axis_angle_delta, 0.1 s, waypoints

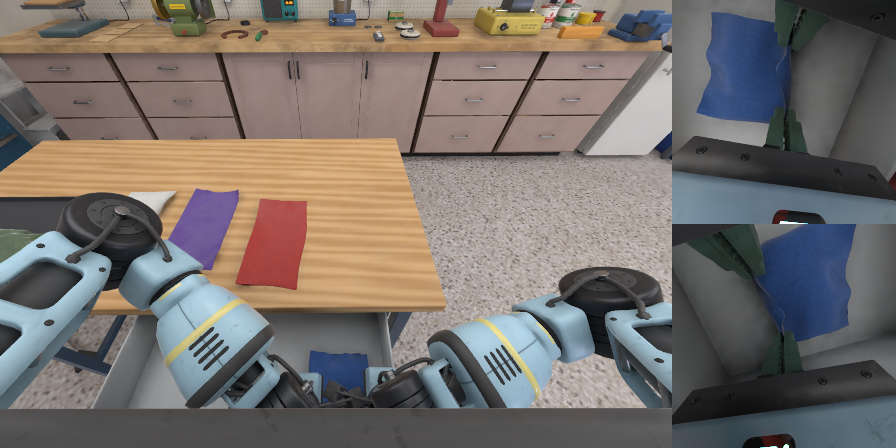R 234 -60 755, 12 14 -98, 99 -2 12, 4. L 221 33 758, 8 -16 -98, -100 1 -8, 4. Base. Head 0 49. Camera 170 0 1355, 66 0 -75, 0 -100 0

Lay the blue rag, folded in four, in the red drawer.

right position: -0.2 0.0 0.0; rotation: -0.38 0.84 0.39 1.1; gripper: 1.3
left position: -0.2 0.0 0.2; rotation: -0.02 1.00 -0.01 0.7; gripper: 0.9
base: 0.0 0.0 0.0
